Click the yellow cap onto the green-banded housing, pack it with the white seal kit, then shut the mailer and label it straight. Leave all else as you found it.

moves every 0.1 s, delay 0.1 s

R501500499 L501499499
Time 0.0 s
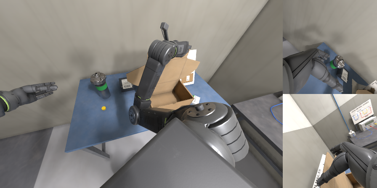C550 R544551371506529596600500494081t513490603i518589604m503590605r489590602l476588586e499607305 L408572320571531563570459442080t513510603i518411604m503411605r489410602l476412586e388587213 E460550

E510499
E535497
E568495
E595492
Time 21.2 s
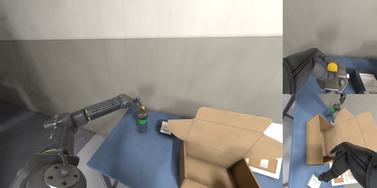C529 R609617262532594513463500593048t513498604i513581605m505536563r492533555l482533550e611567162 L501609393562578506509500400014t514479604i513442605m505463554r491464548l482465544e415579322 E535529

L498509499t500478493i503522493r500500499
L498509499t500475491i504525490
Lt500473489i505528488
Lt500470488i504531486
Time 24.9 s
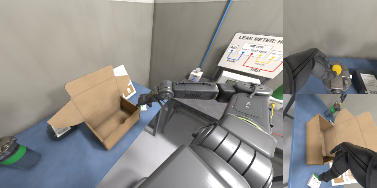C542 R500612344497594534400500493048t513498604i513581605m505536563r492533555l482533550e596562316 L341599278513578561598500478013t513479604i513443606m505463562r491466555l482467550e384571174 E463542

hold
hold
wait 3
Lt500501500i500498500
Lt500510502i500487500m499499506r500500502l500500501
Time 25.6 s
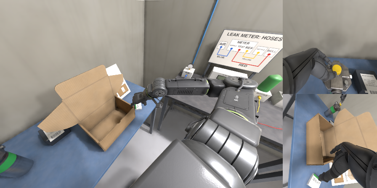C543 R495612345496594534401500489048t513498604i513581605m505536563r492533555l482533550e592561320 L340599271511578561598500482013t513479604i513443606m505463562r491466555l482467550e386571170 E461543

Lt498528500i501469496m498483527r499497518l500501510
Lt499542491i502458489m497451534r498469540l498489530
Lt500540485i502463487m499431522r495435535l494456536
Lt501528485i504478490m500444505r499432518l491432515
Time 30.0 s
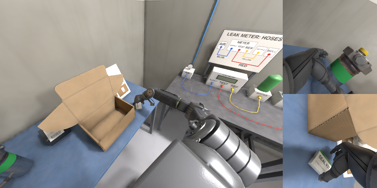C543 R494653382495594534401499487048t513498604i513581605m505536563r492533555l482533550e569600320 L347632262468500595595500532080t513519599i517402599m503402600r490401597l476404580e397594169 E461543

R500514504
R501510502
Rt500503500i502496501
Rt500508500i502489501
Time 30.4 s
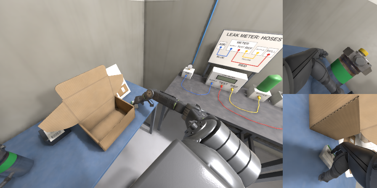C543 R493657385494594534401498487049t513498604i510583604m505536563r492533555l482533550e566602321 L347632262468499595595500532080t513519599i517402599m503402600r490401597l476404580e396594170 E461543

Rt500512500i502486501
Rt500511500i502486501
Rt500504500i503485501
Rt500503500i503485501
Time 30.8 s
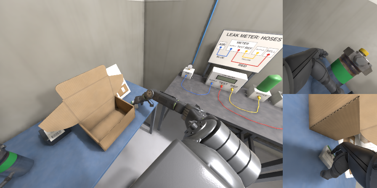C543 R492657385493594534401497487038t513508605i510580604m505536563r492533555l482533550e566602321 L347633263468500595595500532080t513519599i517402599m503402600r490401597l476404580e397594170 E461543

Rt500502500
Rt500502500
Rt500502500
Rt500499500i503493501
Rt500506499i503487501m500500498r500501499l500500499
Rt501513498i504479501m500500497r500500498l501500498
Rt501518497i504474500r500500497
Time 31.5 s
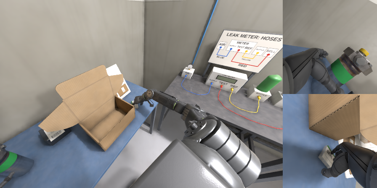C543 R492657385492594534401497487032t513514604i510580604m505537562r492534555l482533550e566602321 L347633263468500595595500532080t513519599i517402599m503402600r490401597l476404580e397594170 E461543

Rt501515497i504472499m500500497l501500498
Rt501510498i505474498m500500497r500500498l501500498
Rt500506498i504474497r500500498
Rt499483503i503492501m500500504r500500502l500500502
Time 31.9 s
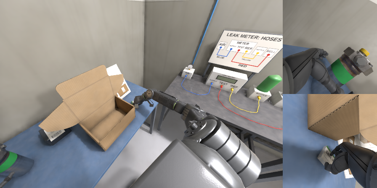C543 R492657385492594534401497487011t514531601i511572605m505537558r492533552l483533547e566602321 L347633263468500595595500532080t513519599i517402599m503402600r490401597l476404580e397594170 E461543

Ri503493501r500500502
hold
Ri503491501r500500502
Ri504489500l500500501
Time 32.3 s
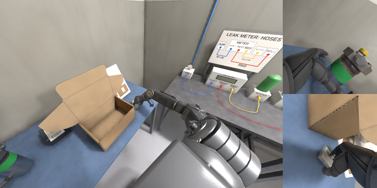C543 R492657385493594535401497487027t513514604i510572605m505537562r492533554l482533549e566602321 L347632263468500595595500532080t513519599i517402599m503402600r490401597l476404580e397594170 E461543

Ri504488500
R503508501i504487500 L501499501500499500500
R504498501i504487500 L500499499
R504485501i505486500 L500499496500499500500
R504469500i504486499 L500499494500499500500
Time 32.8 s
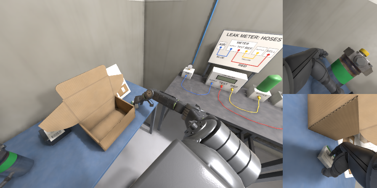C543 R492656385493594534401497487027t513513604i511569605m505537562r492533555l482533550e566602321 L347633262467500594594500533080t513519599i517402599m503402600r490401597l476404580e397594170 E461543

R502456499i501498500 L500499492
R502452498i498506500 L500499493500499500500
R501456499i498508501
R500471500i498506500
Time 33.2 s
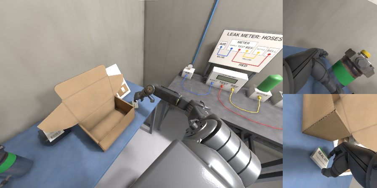C543 R493644384495594534401499488022t513513604i515559605m505537562r492533555l482533550e570596322 L346632259466500594594500534080t513519599i517402599m503402600r490401597l476404580e397593168 E461543

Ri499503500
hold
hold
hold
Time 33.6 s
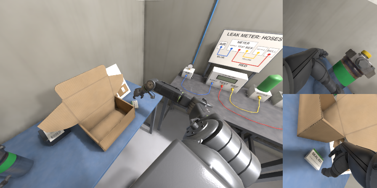C543 R493637384495594534401500487025t513513604i513565605m505537562r492533555l482533550e571593323 L346632259466500594594500534080t513519599i517402599m503402600r490401597l476404580e397593168 E461543

R497503497t500495500i500506500
R494507496500499500500t500489500i500511500
R492511495t500485500i500516500
R491512495500498500500t500488500
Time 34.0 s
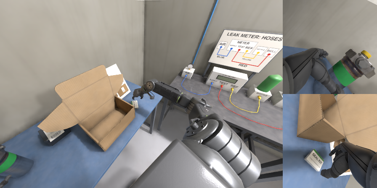C543 R492638384495594534401500487035t513507605i513573605m505537562r492533555l482533550e571594324 L346632259466500594594500534080t513519599i517402599m503402600r490401597l476404580e397593168 E461543

R491512494
R491511495500498500500
R491511495
R492510495
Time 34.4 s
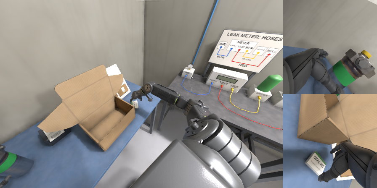C543 R488643382494594534401500485050t513497604i513582605m505537562r492533555l482533550e568597323 L346632259466500594594500534080t513519599i517402599m503402600r490401597l476404580e397593168 E461543

R495507496500499500500
hold
hold
hold
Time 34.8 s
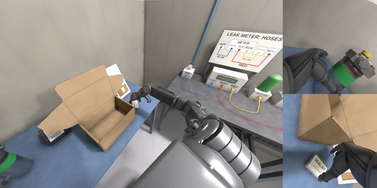C543 R487645381494594533401500484050t513497604i513582605m505537562r492533555l482533550e566598323 L346632259466500594594500534080t513519599i517402599m503402600r490401597l476404580e397593168 E461543

R500505501
R500512504
R499519506
R499524508
R499524508
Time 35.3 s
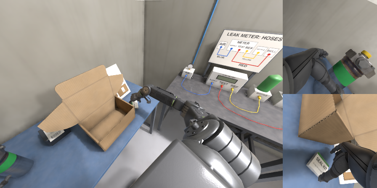C543 R486649383494594533401500484050t513497604i513582605m505537562r492533555l482533550e564600323 L346632259466500594594500534080t513519599i517402599m503402600r490401597l476404580e397593168 E461543

R499521507
R499517506
R500514504
R500509502
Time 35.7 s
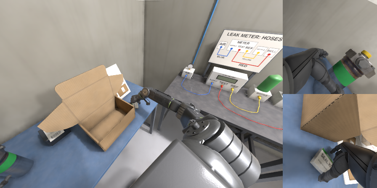C543 R486657385494594533401499484050t513497604i513582605m505537562r492533555l482533550e559603323 L346632259466500594594500534080t513519599i517402599m503402600r490401597l476404580e397593168 E461543

hold
hold
R501499500t500503500i500497500
Rt500508500i500492500
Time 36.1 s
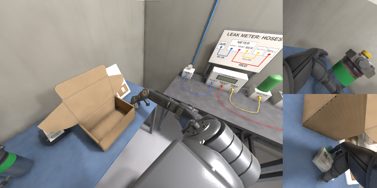C543 R486659386494594533401500484050t513497604i513582605m505537562r492533555l482533550e558603322 L346632259466500594594500534080t513519599i517402599m503402600r490401597l476404580e397593168 E461543

Rt500512500i500488500
Rt500511500i500488500
Rt500501500i500498500
Rt500507500i500493500m500500499r500501499l500500499
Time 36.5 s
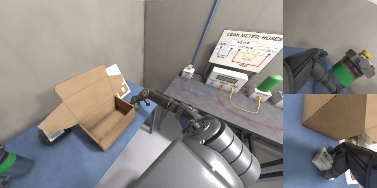C543 R486659386494594533401500484034t513507605i513571605m505537562r492534555l482533550e558603322 L346632259466500594594500534080t513519599i517402599m503402600r490401597l476404580e397593168 E461543

Rt501514499i501486499m500500497r500500498l500500498
Rt501520498i502481498r500500497l501500498
Rm500500497l501500498
Rt501521497i502479497m500500497r500500498l501501498
Rr500500498
Rm500500497r500500498l500500498
Rr500500498l500500498
hold
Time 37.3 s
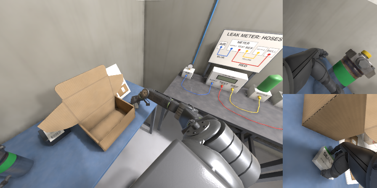C543 R486659386494594533401500484032t513509605i513570606m505537556r492533550l482533546e558603322 L346632259466500594594500534080t513519599i517402599m503402600r490401597l476404580e397593168 E461543

R500498499m500500498r500500498l500500498
R500489499
R501478499
R501467498500502502500m500501498r500501499l500501499
R500460497499505504500
